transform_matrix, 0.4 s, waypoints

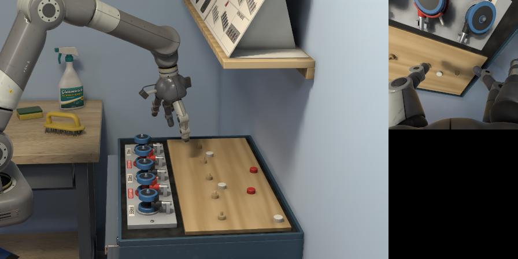R 661 94 104, 16 0 -99, 9 100 2, 104, tips 0 -69 176, 30 124 157, 0 58 178, -30 125 157. Base. Camera -168 -1582 799, 44 83 -35, 89 -46 2
matrix: -0.982 0.092 0.164 0.661 0.093 0.996 0.000 0.094 -0.163 0.015 -0.987 0.104; gripper: 0.104; thumb: 0.000 -0.069 0.176; index: 0.030 0.124 0.157; middle: 0.000 0.058 0.178; ring: -0.030 0.125 0.157
base: 0.000 0.000 0.000

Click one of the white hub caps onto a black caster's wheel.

matrix: -0.986 -0.065 0.151 0.718 -0.060 0.998 0.037 0.057 -0.153 0.028 -0.988 0.069; gripper: 0.073; thumb: 0.000 -0.055 0.176; middle: 0.000 0.038 0.166; ring: -0.030 0.124 0.157
